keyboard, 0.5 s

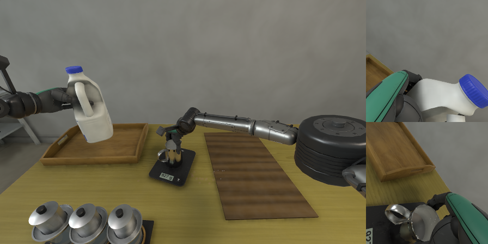R -39 437 490, 0 100 0, -50 0 87, 65, tips 15 8 125, 24 89 125, 6 87 125, -10 42 56, -22 41 51. L -333 191 471, 82 29 50, 54 -9 -84, 61, tips 5 -5 123, 21 -79 126, 4 -82 126, -13 -86 121, -26 -89 109. Base. Head 0 24. Camera 703, 0 53 85, 100 0 0

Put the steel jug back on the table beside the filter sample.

R> d3 r44 s1 x15 L> x15 thumb 1 0 0
